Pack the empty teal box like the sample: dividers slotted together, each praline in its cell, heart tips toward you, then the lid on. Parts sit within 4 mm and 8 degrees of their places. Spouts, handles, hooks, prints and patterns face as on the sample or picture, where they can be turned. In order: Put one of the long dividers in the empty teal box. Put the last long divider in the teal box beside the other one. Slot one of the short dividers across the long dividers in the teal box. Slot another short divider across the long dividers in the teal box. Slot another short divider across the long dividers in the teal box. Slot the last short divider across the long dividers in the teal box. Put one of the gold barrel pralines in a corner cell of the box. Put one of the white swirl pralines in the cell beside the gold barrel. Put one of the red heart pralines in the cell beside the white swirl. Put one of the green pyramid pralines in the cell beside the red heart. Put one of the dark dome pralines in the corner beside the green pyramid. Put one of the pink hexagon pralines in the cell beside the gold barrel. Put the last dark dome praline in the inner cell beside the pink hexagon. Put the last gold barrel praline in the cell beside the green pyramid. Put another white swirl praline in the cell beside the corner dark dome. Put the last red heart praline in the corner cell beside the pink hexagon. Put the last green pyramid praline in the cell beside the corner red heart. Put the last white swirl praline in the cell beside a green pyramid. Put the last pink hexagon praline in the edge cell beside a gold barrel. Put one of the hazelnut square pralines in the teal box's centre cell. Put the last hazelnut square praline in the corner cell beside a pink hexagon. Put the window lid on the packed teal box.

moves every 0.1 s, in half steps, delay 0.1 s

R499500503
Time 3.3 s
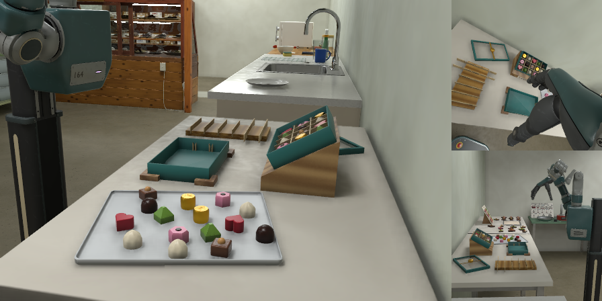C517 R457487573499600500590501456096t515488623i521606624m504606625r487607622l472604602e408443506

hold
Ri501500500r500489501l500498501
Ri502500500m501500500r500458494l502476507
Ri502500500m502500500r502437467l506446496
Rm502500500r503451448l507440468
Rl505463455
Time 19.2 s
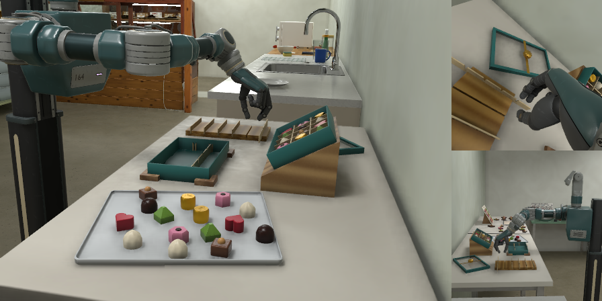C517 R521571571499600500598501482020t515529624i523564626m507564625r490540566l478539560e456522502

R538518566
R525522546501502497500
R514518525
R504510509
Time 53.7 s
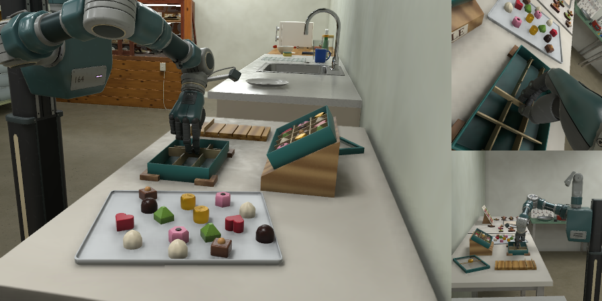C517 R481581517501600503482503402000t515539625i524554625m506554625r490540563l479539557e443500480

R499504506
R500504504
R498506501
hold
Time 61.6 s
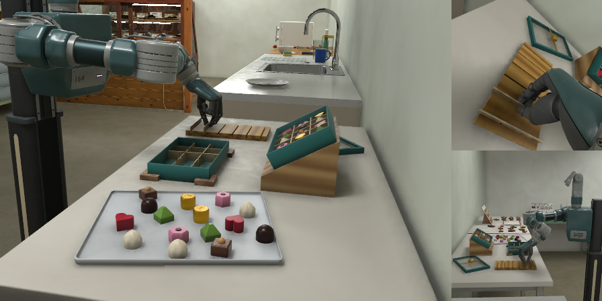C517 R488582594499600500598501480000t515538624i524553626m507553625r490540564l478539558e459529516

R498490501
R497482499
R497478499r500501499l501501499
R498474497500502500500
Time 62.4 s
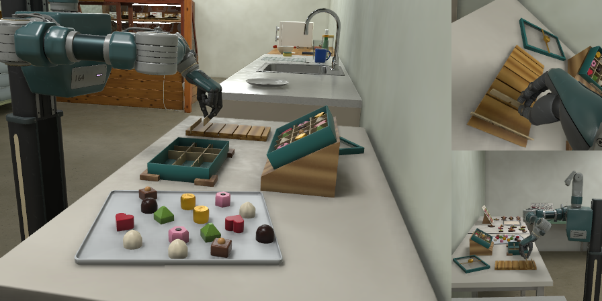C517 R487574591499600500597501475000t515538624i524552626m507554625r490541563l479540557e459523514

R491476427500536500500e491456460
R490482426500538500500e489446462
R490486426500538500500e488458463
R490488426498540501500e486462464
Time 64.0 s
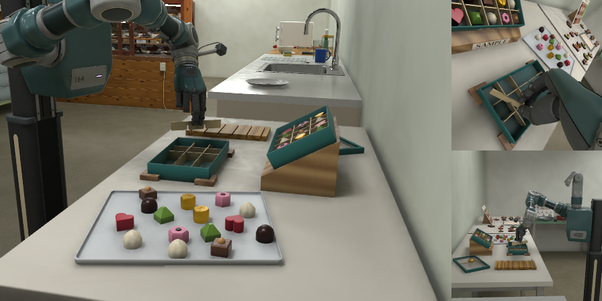C517 R481566530499600501524501403000t515538624i524552626m507554625r490541562l479540557e443491484

R491506427498538501500e474484474
R492510429498538501500e474482479
R492512436500534500500e479496475
R493516445500530500500
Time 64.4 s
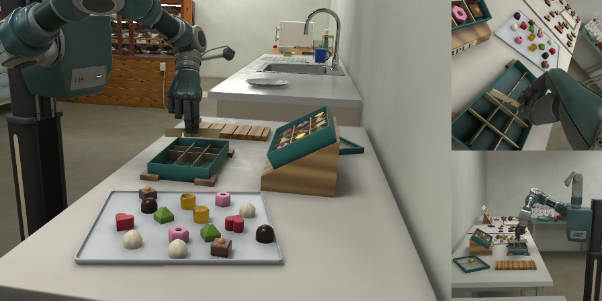C517 R480567516500600501500501400000t515538624i524552626m507554625r490541562l479540557e437488479

R496522464500520500500
R498524482498510501500
R498516497
hold
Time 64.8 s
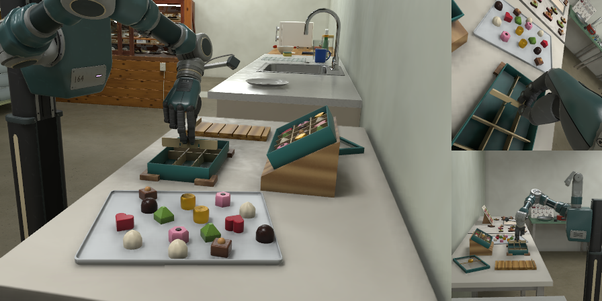C517 R479572506499600501481501402000t515538624i524552626m507554625r490541562l479540557e435491474

hold
hold
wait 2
R500498504
R502498506
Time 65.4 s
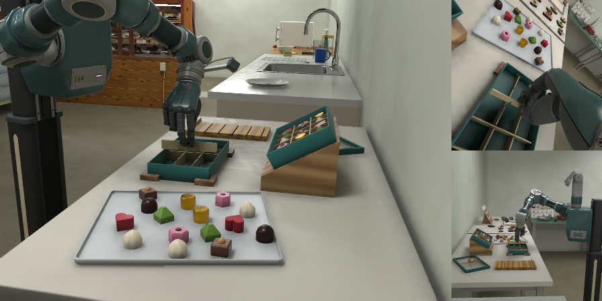C517 R479573506499600501481501402000t515538624i524552626m507554625r490541562l479540557e435491474

hold
hold
hold
R499502503502508506500
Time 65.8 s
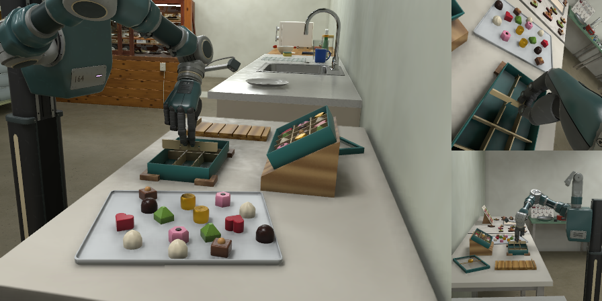C517 R479572506499600501481501402000t515538624i524552626m507554625r490541562l479540557e436491475

R499504503500514512500
R499508503500512512500
R499510503
R501508502
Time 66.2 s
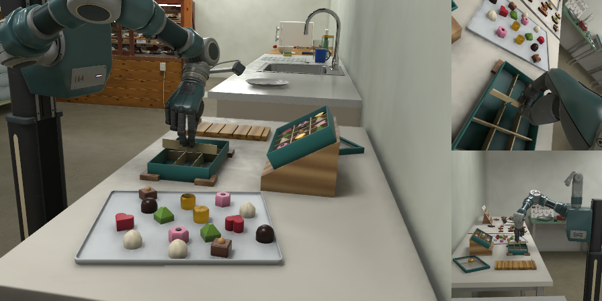C517 R479573506493600501475500403000t515538624i524552626m507554625r490541562l479540557e437493476

R501506502499500498500
R499506503498500494500
R498508504499500491500
R495506503499500491500
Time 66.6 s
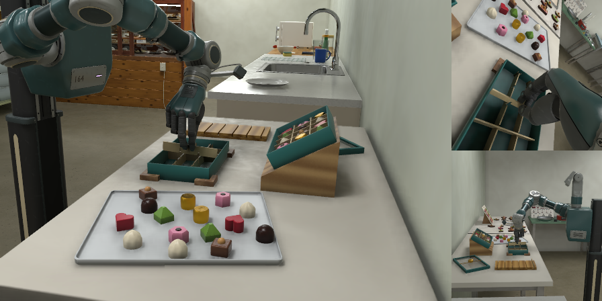C517 R479575506494600501474500403000t515538624i524552626m507554625r490541562l479540557e438494476

R494506502497500492500
hold
hold
hold
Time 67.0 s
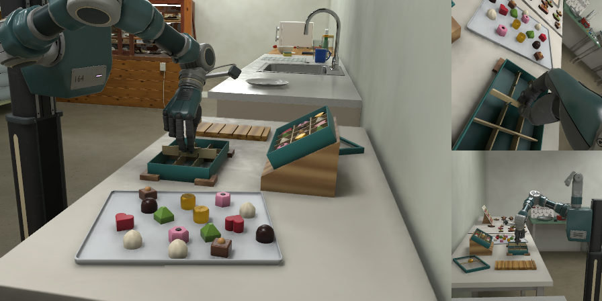C517 R478576506499600500474500403000t515538624i524552626m507554625r490541562l479540557e437494475

R499508503
R499516503
R499518503
R499514503
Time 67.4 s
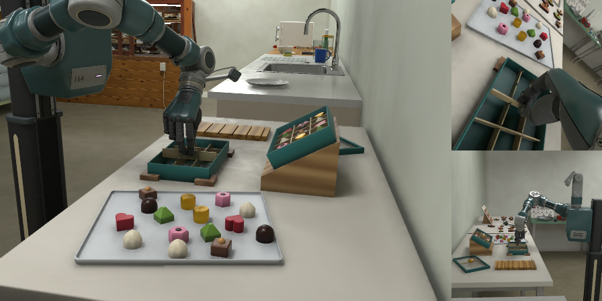C517 R479579506499600500474500403000t515538624i524552626m507554625r490541562l479540557e438495475

R499512503
R498510501
R499506503
R499504506
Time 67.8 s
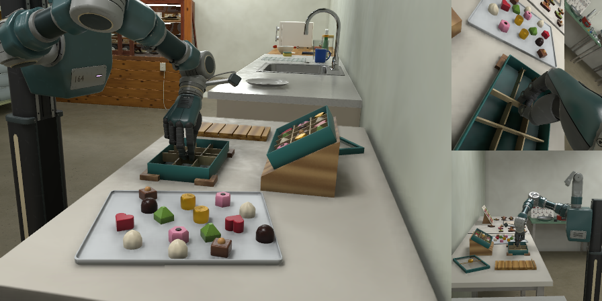C517 R479581506499600500474500403000t515538624i524552626m507554625r490541562l479540557e439496476

R500504504
R498504501
hold
R498502501
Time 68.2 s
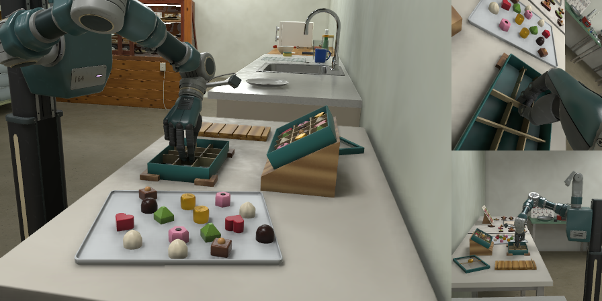C517 R479582506499600500474500403000t515538624i524552626m507554625r490541562l479540557e439497476

hold
hold
R499502503t502504499i499497499m499498499
R499506503t502506498r500500499l500500499
R499506503i499496499m500497499r500500498l500500498
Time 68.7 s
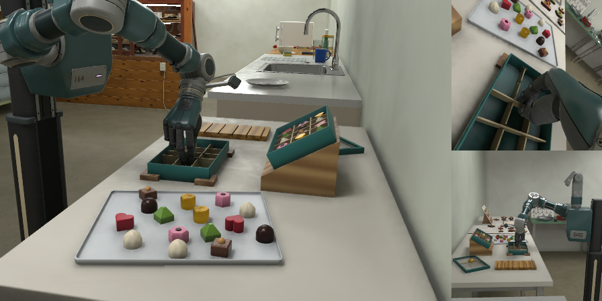C517 R479582506499600500474500403000t515538624i524552626m507554625r490541562l479540557e439497476

Rm500497499r500500497l500500498
Rr500501498l500500498
hold
Rt501504499i499497499m500498499
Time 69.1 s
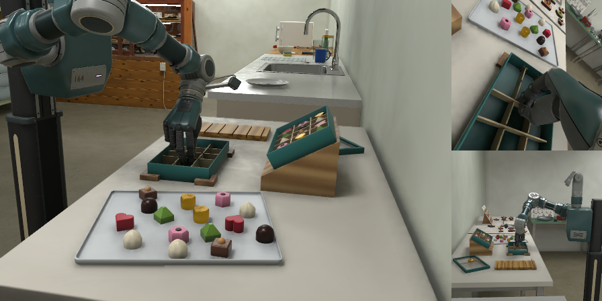C517 R479583506499600500474500403000t516538624i524552626m506553625r490541560l479540554e439498476

Rt500502500i500499500m500499500r500499500
R499500503t500499500i500501500m500501500l500500501
Rt500499500i500502500m500502500
Rt500498500i500503500m500502500
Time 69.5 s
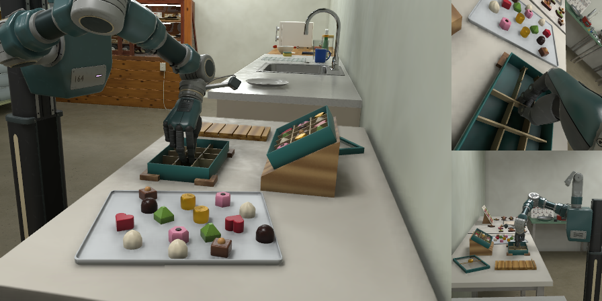C517 R479583506499600500474500403000t515537625i524552626m506553625r490541560l478540554e439498476

Rt500498500i501506501m500503500
Rt501495499i501510500m500506500r500500501
Rt500491500i501517499m500509500r500500503l501499502
R499498503497498499500t500494500i500511499r500500504l501499503
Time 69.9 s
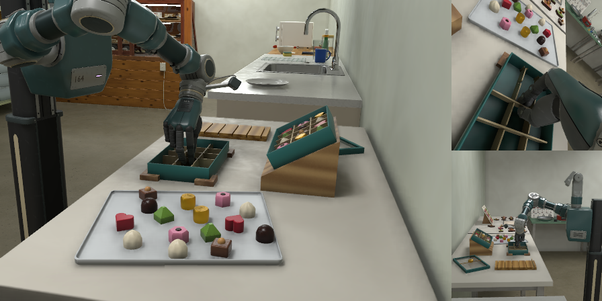C517 R479583506499600500474500403007t515534624i524554627m506557625r490541560l478540555e439498476

Rt500498500i500505499l501499503
R499498503500500500500t500501500r500500502l500500502
Ri500499500r500500502l500500502
hold
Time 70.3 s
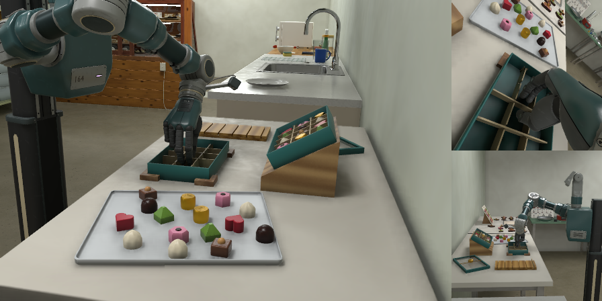C517 R479583506499600499475499403021t515529624i524564625m506564625r490541564l479539558e439498476

R499498503
R499494503r500500501
R499484503
R499472506500498500500
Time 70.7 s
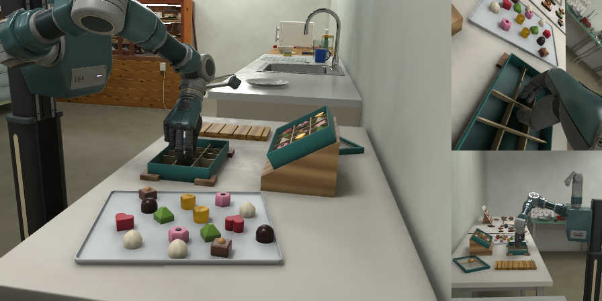C517 R479582506499600500475500403020t515529624i524564625m506564625r490541566l479539559e439497476

R499462520500490500500
R497458540498480501500
R497466562498470501500
R499476572500464500500e515476538
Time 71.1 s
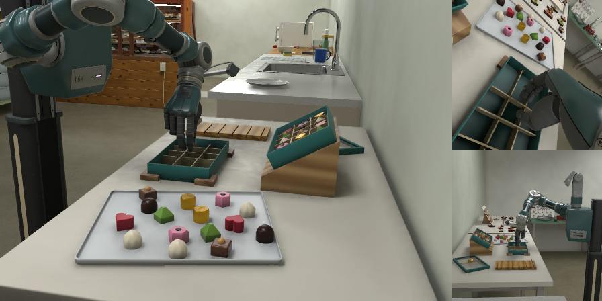C517 R478575511499600499484499401020t515529624i524564625m506564625r490541566l479539560e439493477

R499482577500462500500
R499486577500462500500
R498488578500462500500
R498492575500462500500
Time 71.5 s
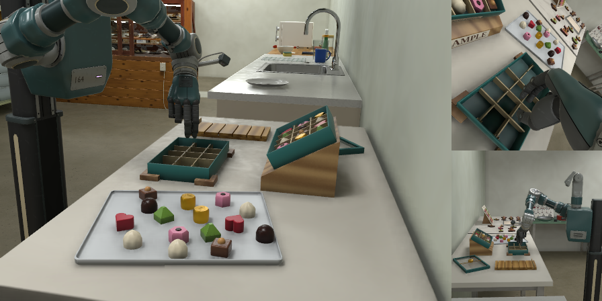C517 R478571526499600499511499401020t515529624i524564625m506564625r490541566l479539560e442489486

R498492578500462500500
R499494577502462499500
R498494578502462499500
R498496575500462500500e520512535
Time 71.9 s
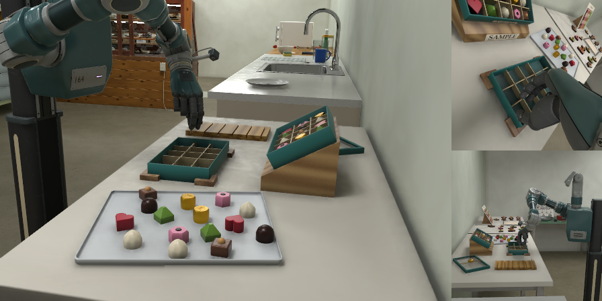C517 R478570542500600499537500407020t515529624i524564625m506564625r490541566l479539560e446488494

R498496578500460500500e525536524
R499498577500460500500e529556519
R498500575500462500500e529562519
R497500576500462500500e527564523
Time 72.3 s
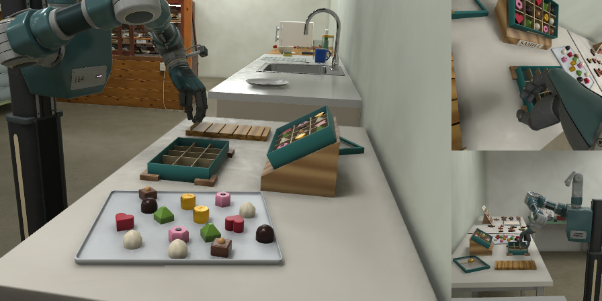C517 R478569557500600499562499421020t515529624i524564625m506564625r490541566l479539560e451494500

R497502576502462499500e522554526
R497502576502462499500e516530532
R498502575500462500500e512510537
R497504576500462500500e512518537
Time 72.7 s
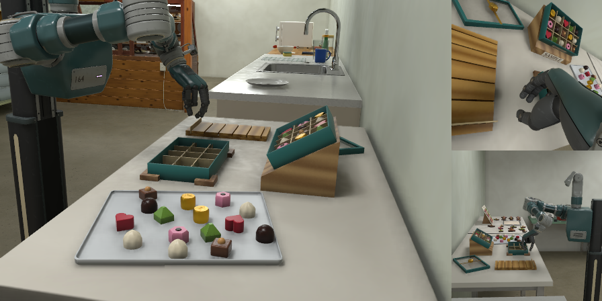C517 R478569570500600499579500438020t515529624i524564625m506564625r490541566l479539560e456504506

R498506575500462500500e513534535
R498508575500462500500e511530536
R497512569500464500500e509526532
R497514562502468499500e507536526
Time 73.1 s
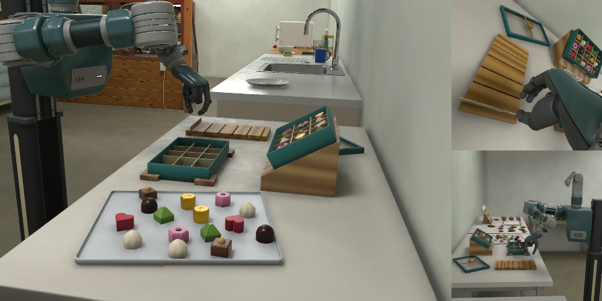C517 R478571588499600499594500465020t515529624i524564625m506564625r490541566l479539560e458508515

R497518547502476499500e506542517
R499520532502484499500e504540514
R498514516500492500500e502524503
Re501512497
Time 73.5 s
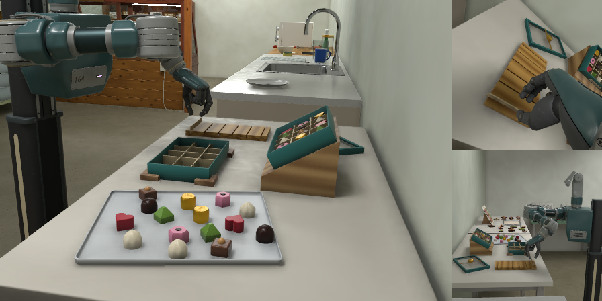C517 R478574596500600499598500479020t515529624i524564625m506564625r490541566l479539560e459516520

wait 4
R497500499
hold
R497500499
hold
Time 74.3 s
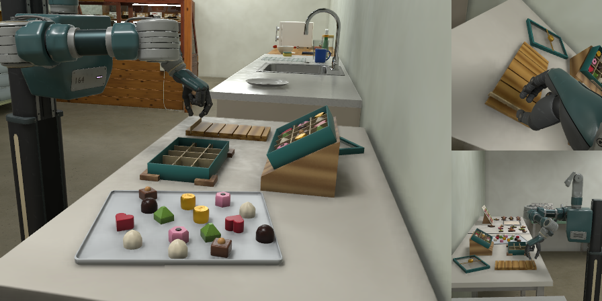C517 R478575596500600499598500480020t515529624i524564625m506564625r490541566l479539560e459517520

hold
R496518498t500505500i500495500m500495500e501530494
R496534498503498501500e499554491
R494536499t500505500i500494500m500495500e498556489
R497524499t500504500i500494500m500495500e498536497
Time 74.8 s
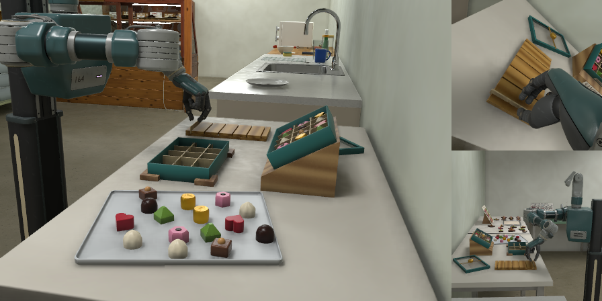C517 R477578596499600500598501480013t515533624i524561626m506561625r490541566l479539560e459522519

Rt500504500i500494500m500495500e498526497
R498504501t500504500i500494500m500495500e498524497
Rt500505500i500495500m500495500e498516501
Rt500505500i500498500m500495500
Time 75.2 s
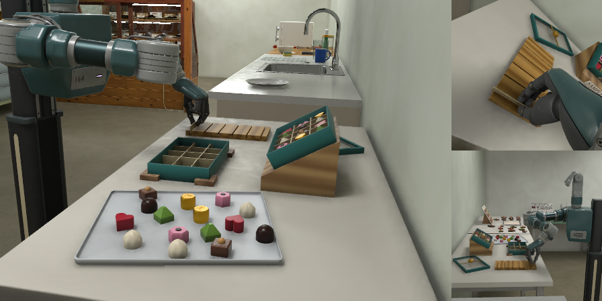C517 R477582596499600500598501481001t515538625i524553626m506554626r490541566l479539560e459529518

Rt500503499i499497499m500499499r500500499
Rr500500498l500500498
R497500499
Ri500499499r500500498
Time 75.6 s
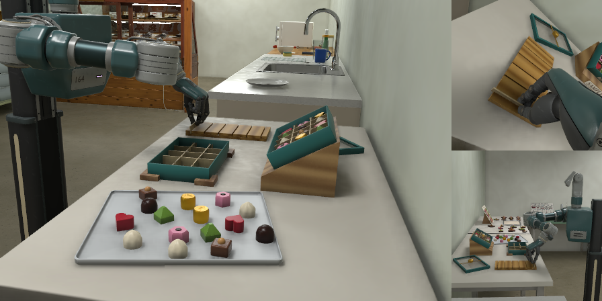C517 R477582596499600500598501481000t515537625i524551626m507553625r490540564l479539558e459530518

hold
R496498500
R496490500
R496482500
R497476499r499500499l500501499
R498474497500502500500e502472499
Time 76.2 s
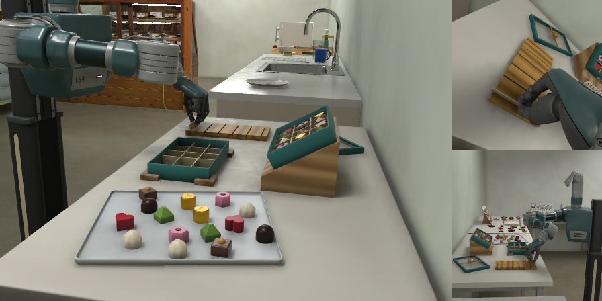C517 R477580596499600500598501481000t515537625i524551626m507553625r490540563l479539558e459529518

R498470482500508500500
R499466465500516500500i500503500m499498499
R499468443500526500500
R498474427500532500500
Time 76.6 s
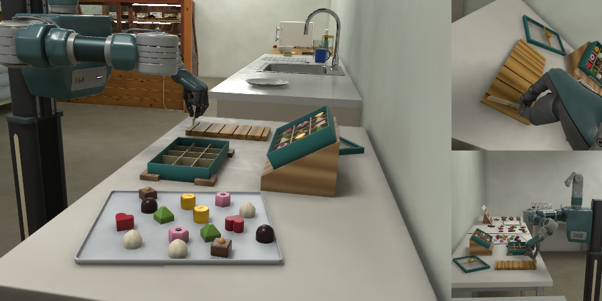C517 R477574593499600500597501475000t514537625i523549625m506554625r490540562l478540557e459524516

R499478417500536500500e488432453
R498482416500538500500e485412450
R498482416497540499500e484440449
R497488414498538501500e480464446
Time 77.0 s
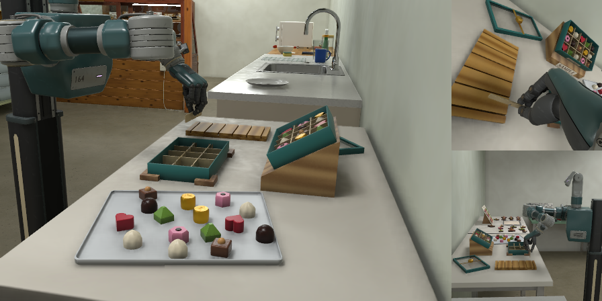C517 R477569576500600501588500452000t514537625i523550626m506553625r490540562l478540557e457513506

R498490413498538501500e475450447
R500492415500538500500e471438455
R498492416500540500500e466434455
R498492416498540501500e464434463
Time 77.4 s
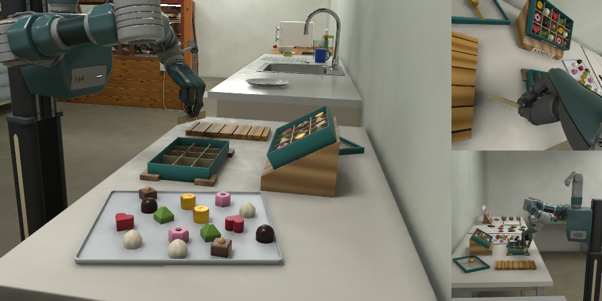C517 R477567558500600501572501430000t514537625i523550626m506553625r490540562l478540557e452503496

R498494416498538501500e463446462
R498496416498538501500e466470455
R498498416500538500500
R498498416500538500500
